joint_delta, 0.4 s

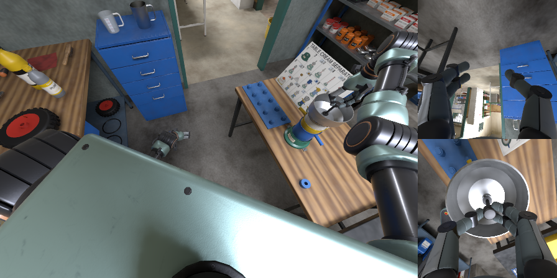R joints 68 9 36 1 -102 67, 692 -338 320, 4 -5 -100, 25 -97 6, 11, tips 0 -13 143, 12 15 145, -12 16 146. L joints -18 14 98 -1 -45 -66, 446 347 16, 58 15 -80, -26 97 0, 63, tips 0 41 146, 12 -39 147, -12 -39 147. Torso joints 803. Base. Camera 107 26 784, 42 17 -89, 37 -93 0

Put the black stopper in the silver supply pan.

R508500475500506499489t500524487i500479491m500478491 L503499500500496499501t500500500i500500500m500500500 T499 B500500500
